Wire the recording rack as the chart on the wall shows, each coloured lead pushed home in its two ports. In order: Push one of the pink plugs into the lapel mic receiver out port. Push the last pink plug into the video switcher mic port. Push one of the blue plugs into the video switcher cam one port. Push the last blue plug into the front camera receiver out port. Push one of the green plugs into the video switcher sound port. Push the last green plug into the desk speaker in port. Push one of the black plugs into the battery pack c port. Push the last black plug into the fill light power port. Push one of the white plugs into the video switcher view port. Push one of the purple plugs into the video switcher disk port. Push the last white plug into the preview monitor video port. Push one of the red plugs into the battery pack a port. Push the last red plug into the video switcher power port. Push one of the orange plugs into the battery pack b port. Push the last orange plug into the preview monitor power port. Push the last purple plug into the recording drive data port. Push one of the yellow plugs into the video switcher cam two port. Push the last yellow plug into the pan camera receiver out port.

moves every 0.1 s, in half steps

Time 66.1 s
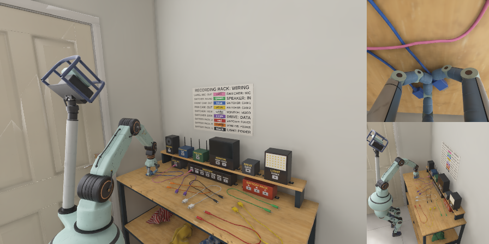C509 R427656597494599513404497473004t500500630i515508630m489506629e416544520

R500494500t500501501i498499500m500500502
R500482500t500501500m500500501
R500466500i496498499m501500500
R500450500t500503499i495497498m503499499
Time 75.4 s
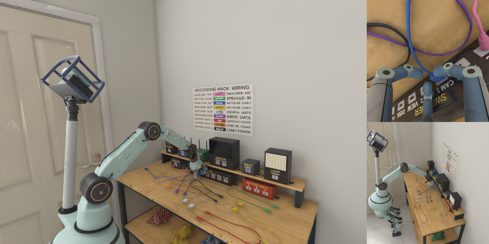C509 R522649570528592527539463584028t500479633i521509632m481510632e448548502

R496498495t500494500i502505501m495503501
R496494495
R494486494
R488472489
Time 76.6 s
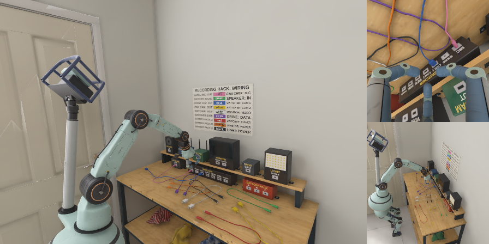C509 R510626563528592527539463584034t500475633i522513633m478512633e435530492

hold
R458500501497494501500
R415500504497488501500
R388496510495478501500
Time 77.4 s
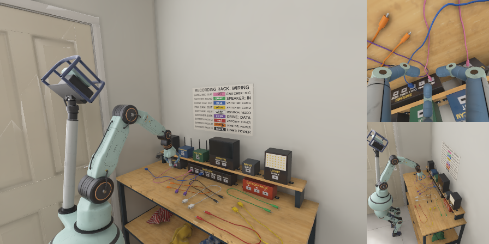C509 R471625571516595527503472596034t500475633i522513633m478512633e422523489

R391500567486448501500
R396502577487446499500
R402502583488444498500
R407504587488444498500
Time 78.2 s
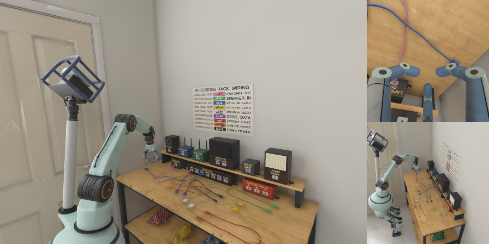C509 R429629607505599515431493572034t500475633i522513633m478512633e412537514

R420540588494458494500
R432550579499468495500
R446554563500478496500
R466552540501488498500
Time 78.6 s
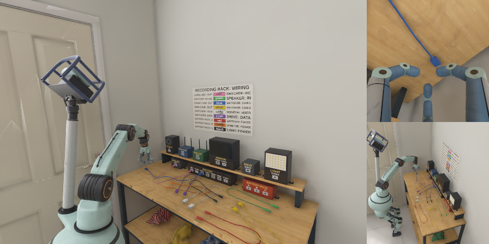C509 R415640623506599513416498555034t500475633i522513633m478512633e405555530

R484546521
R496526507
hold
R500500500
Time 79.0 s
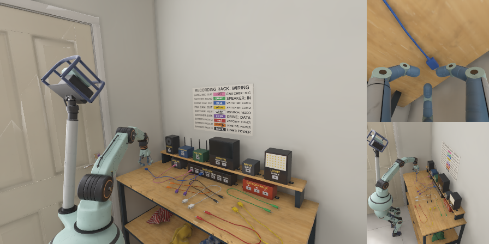C509 R413645625506599514416497554034t500475633i522513633m478512633e404560533

hold
R501502498t500498500i502501500m498501500
R505512491
R512522484500502500500
R512530484
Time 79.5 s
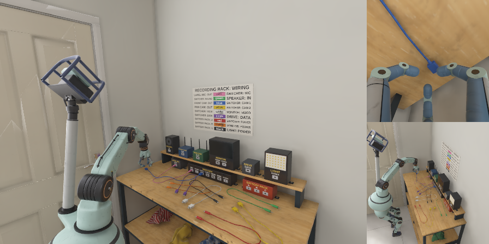C509 R415648623506599514416497555038t500473633i523514633m476513633e405558532

R509532489
R504530493
R501526498
R500520500
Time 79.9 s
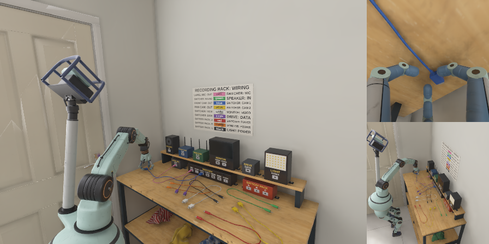C509 R416654621506599514416497555038t500473633i524514633m476513633e406560532

R500516500
hold
R500504500
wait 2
Rt500506500i497498501m505497500
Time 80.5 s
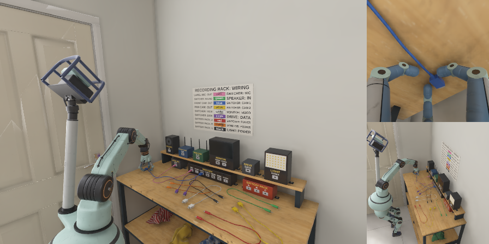C509 R416656621505599514417497555038t500473633i523514632m476513633e406560533

hold
Ri497498501m505497500
Rt500503500i496498501m505497500
Rt500503500i496498501m505497500
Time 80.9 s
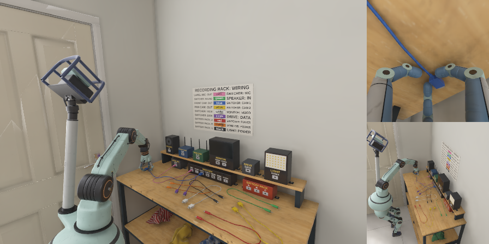C509 R416656621505599514417497555027t500479633i520512632m482510633e406560533

Ri496498501m505497500
Rt500503500i501500500m500500499
Rt500504500
Rt500504500
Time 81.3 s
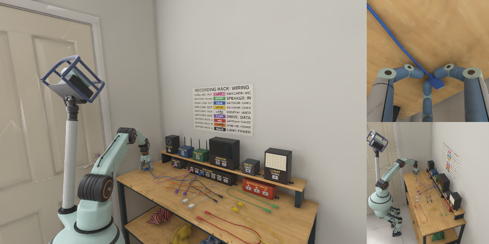C509 R416656621505599514417497555023t500483633i519511632m483509633e406560533

Rt500504500
Rt500504500
Rt500504500
Rt500504500
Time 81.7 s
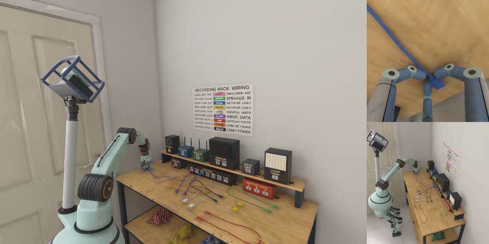C509 R416656621505599514417497555020t500488633i519511632m482509633e406560533

Rt500504500
Rt500505500
Rt500505500
Rt500505500
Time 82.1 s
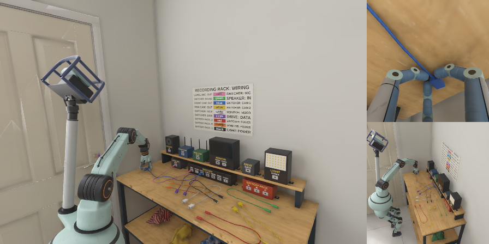C509 R416656621506599514417497555016t500494633i519511632m483509633e406560533

Rt500506500
Rt500501499i499499500m502500499
Rt500503497i495497498m506497497
Rt500505495i491494496m510495495
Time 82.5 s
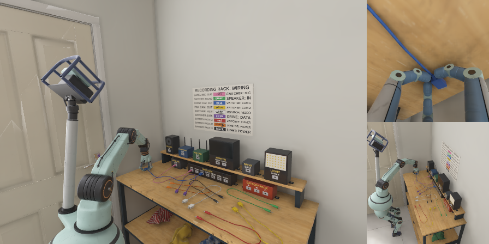C509 R416656621506599514417497555011t500498632i518510631m484509632e406560533

Rt500507494i489494494m511494493
Rt500505497i493496496m507496496
Rt500503499i495497498m504498499
R500492500
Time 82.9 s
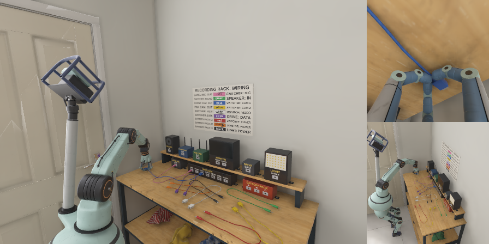C509 R416656621506599514417497555003t500500630i514509630m489506630e406560533

R500480500t500502500i498498500m501500501
R500464500i497498499
R500450500m502499499
R500456500t500503498
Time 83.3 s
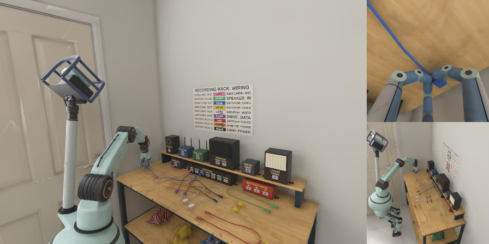C509 R416649621506599514417497555004t500500632i515509632m489506631e406557531

R500480500i496497498m503498498
hold
hold
Rt500504498i495497497m504498498
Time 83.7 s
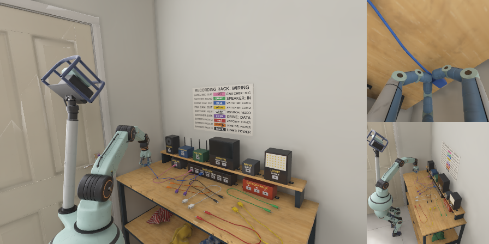C509 R416646621506599514416497555004t500500632i515509632m489506631e406556531

R507482492500504500500
R517450478499510502500t500505497i494496496m505497497
R529422461500522504500t500505496i493495496m506497496
R540410449501540505500i492495495m507496496
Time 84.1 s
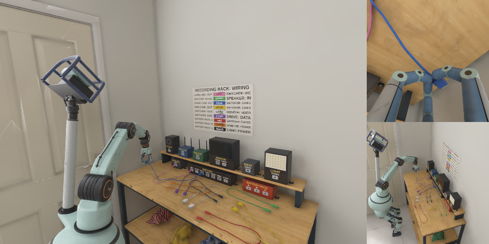C509 R419637617505599514422496562004t500501632i514509632m489506631e407549525

R552412440501554507500t500506496i492494495
R564426433501562507500t500506495i491494494m508495495
R576448428502566508500i490494493m508495494
R585470424504570509500t500507494i490493493m509495494
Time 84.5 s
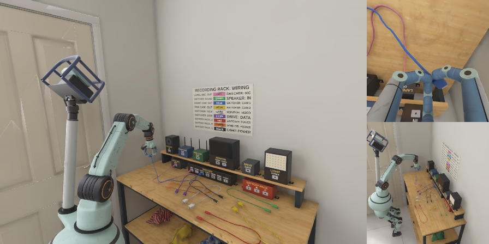C509 R433621602506599514457490590004t500501632i514509632m490506631e412535512

R594488427505572507500t500508494i489493492m509495493
R604496439506572506500i488492492m510494493
R612500458506568506500t500508493i488492491m511494492
R614500482507560504500t500509493i487492491
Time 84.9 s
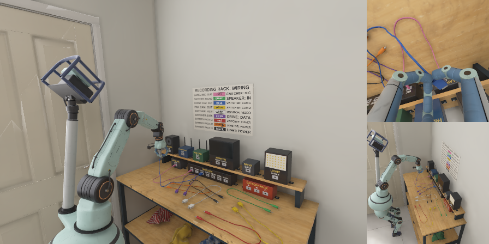C509 R455619589508599515511484598003t500501632i514509632m490506631e419530503

R610502505506550501500t500507495i490493493m508495494
R598506521504538500500t500504497i494495496m505497497
R573508530503522499500t500502499i497497498m502498499
R550508533t500502498
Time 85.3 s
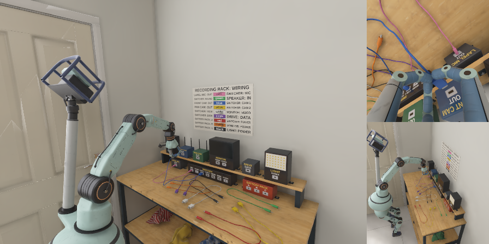C509 R477620592511598516539481590004t500501632i514509632m490506631e428538508

R529506526i496497497
R511504513
hold
hold
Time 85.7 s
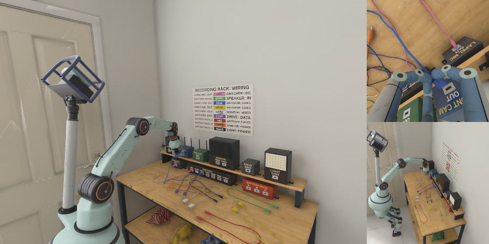C509 R480621595512598516539481590004t500500632i515508632m489506632e430543511

hold
hold
R508502507502500501500
R514502515502498504500
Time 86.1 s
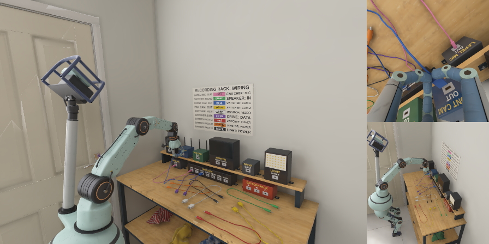C509 R481621596512598516539480590004t500500632i515508632m489506632e431543512

R516502516502498504500
R514502512502498504500
hold
hold
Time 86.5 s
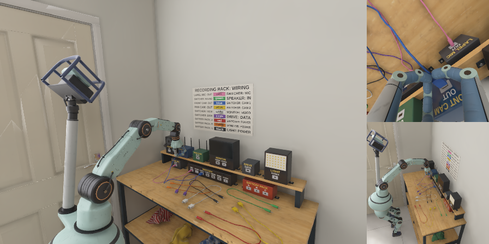C509 R483621599509598518538480590004t500500632i515508632m489506632e433547514

R500500500
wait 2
R501502503498502499500t500504497i495497496m504498497
R502502504498504496500i494497496m505498497
R505504503i493496496
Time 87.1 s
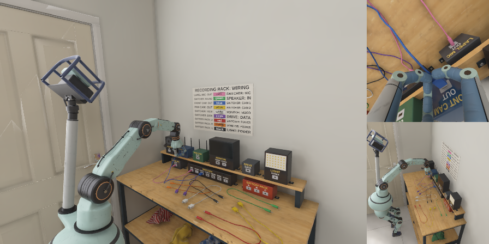C509 R484621599510598517539480590004t500501632i514508632m489506631e433548515

R507504504498500499500t500505496i493496495m506497496
R507504504i492495495m507496496
R504502505t500506495i491495494m507496495
R504500505m508496495
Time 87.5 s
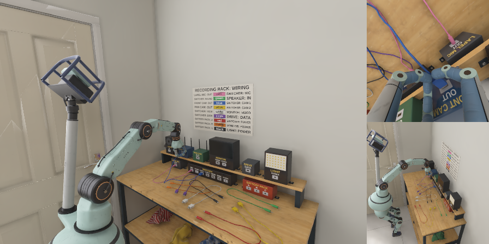C509 R485622600510598516539481590003t500501632i514508632m490505631e434550516

R504498505503500499500t500507494i490494493m508496494
R502498504507500495500t500508494i489494493m509495494
R502496504510500490500i488494492m510495493
R502496504514500487500t500509493i488494491
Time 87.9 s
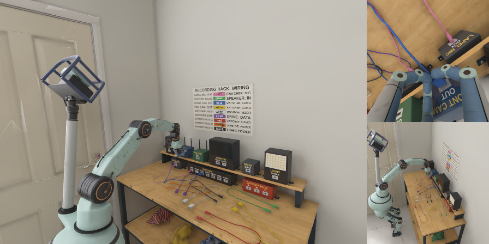C509 R485622600514597520538476589002t500500632i515507632m490505631e433547514

R504498505515500486500i487494491m511494492
R506498506514500487500t500510492i486494490m511494491
R505496507513500489500m512494491
R503496506508502493500t500511491i484494489m513493490
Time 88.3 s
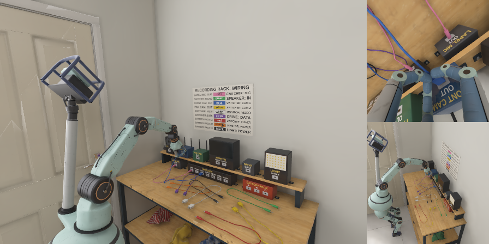C509 R486622601523593530535464586002t500500632i515506632m490505631e430541510

Ri483494488m513493489
Rt500512490i483493488m514493489
Ri482493487m515492488
Rt500513489
R505498507
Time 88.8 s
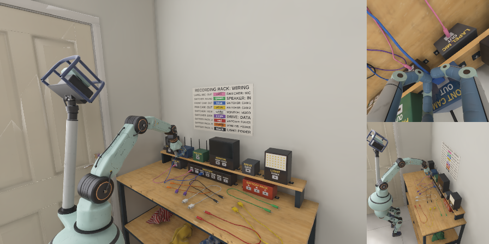C509 R486622601524592530536463586002t500500632i515505632m490505631e429540509

R507496508
R507496511
R511496513
R512498516m515493487
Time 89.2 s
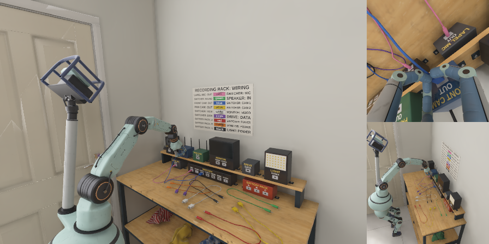C509 R486621601524592530536463586001t500500632i515504632m490504631e430541510

R512500516
R509500512
R507496511
hold
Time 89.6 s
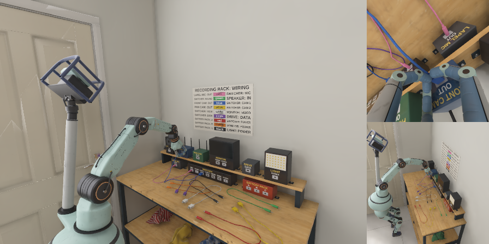C509 R487621602524592530536463586002t500500632i515504632m490503631e430542511

hold
R502498504t500510491i484495489m513495489
R498498499t500497497i493499495m504500496
R497496498t500482500i503505500m492506500
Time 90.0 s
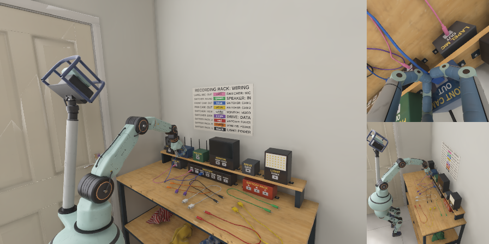C509 R487621602524592531536462585003t500498631i516504632m490504630e430541510

R495496497t500477501i507507501m488509502
R496498495t500479501i508508501
R496498495t500488501i505506501
R496492495t500496500i501503500
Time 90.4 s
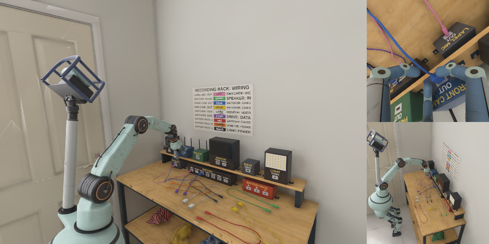C509 R486621601524592531536462585034t500474633i522512633m479512633e429540509

R494484494
R487476490t500501500
R479468488
R464460486
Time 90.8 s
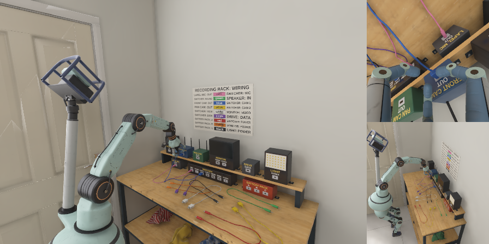C509 R482615599524592531536462585034t500475633i522513632m478512633e427536506

R452452487
R451458488
R457468491
R474482497
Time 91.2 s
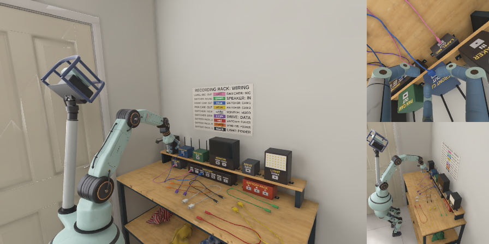C509 R472606597524592531536462585034t500475633i522513632m478512633e421529501

R491494500
hold
hold
R509504459500506500500
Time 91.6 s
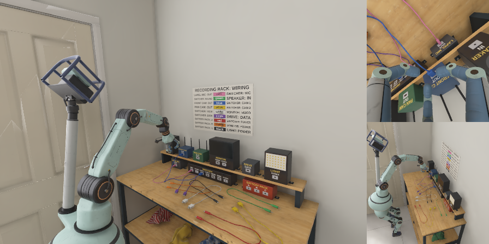C509 R472606596524592531536462585034t500475633i522513632m478512633e421529501

R518508416497514501500
R526510390496528502500
R532514383493542505500
R541516383492554507500
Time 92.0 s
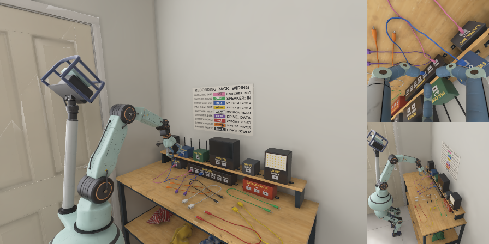C509 R478609572528594521557466575034t500475633i522513632m478513633e419522489

R550516384491560508500
R557514388491564508500
R563514389491568511500
R570516397493566512500
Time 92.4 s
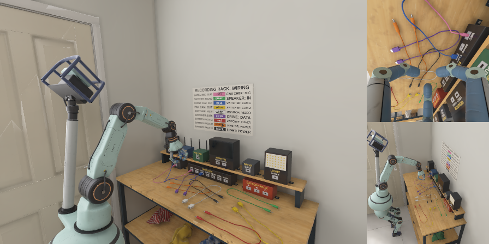C509 R491612546526596503588475540034t500475633i522513632m478513633e421520484

R579516398493568512500
R583516402494566510500
R585518403496564511500
R585518403499560511500
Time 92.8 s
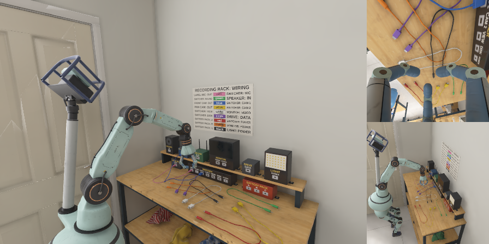C509 R509616524515598490599484494034t500475633i522513632m478513633e431524483

R585516403500554509500
R574514414501542507500
R561512429500532504500
R534508460499518502500
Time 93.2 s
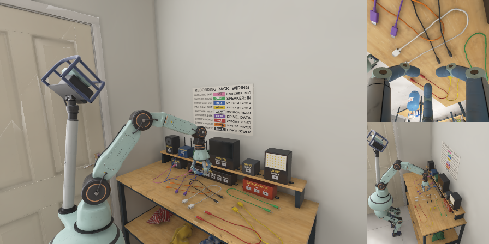C509 R524619506506599487593490465034t500475633i522513632m478513633e443530480

hold
R500500500
hold
hold
B500498500
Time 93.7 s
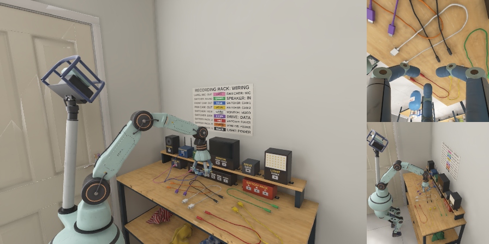C509 R524619506506599487593489464034t500475633i522513632m478513633e445530480

B500493500
B500488500
B500484500
B500480500
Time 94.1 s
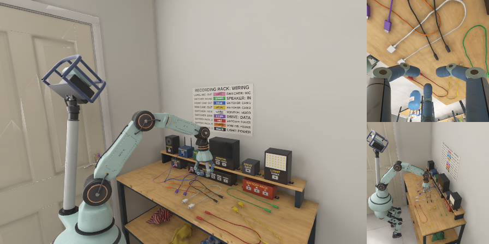C509 R527619503506599487593489464034t500475633i522513632m478513633e448530477

B499476500
B499472500
B500470500
B500467499
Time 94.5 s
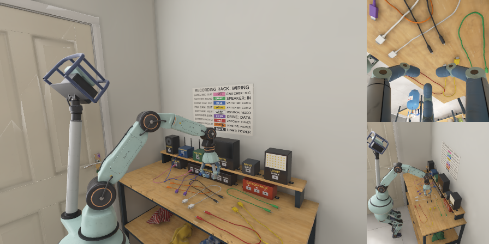C509 R536619495507599487593489464034t500475633i522513632m478513633e457530469

B500465499
B500464500
B500464500
B499464500
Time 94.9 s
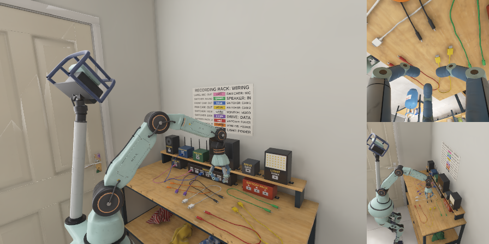C509 R548619484506599487593489464034t500475633i522513632m478513633e468530458

B499464500
B500465500
B500466500
B500469500
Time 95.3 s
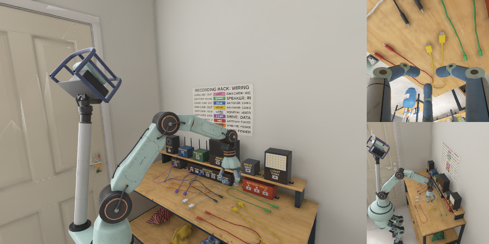C509 R559619473506599487593489464034t500475633i522513632m478513633e480530448

B500472500
B500475499
B500479499
B500483500
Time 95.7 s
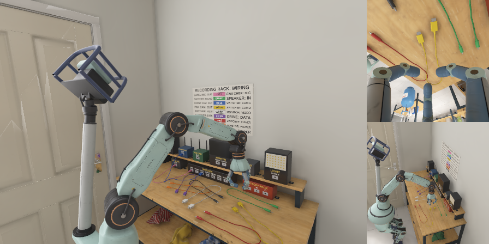C509 R568619466506599487593489464034t500475633i522513632m478513633e488530440

B499487500
B499491500
hold
hold
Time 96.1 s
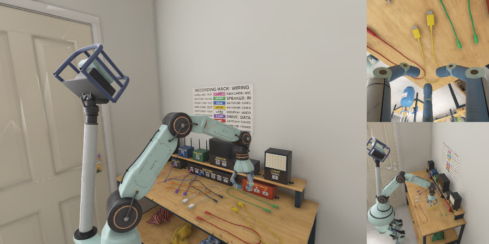C509 R571619462506599487593489464034t500475633i522513632m478513633e491530437

hold
hold
hold
hold
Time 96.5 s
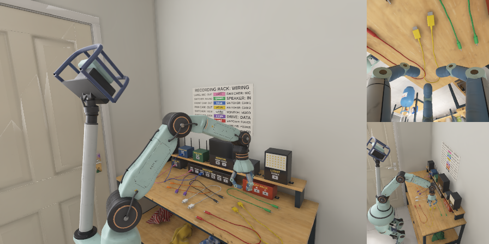C509 R571619463506599487593489464034t500475633i522513632m478513633e491530437

hold
R535522511
R570544522
R594562528
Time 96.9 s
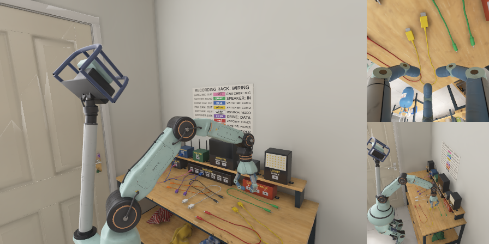C509 R578623465506599487593490464034t500475633i522513632m478513633e498537440

R601566530
R589570525501502498500
R573570521
R545562514
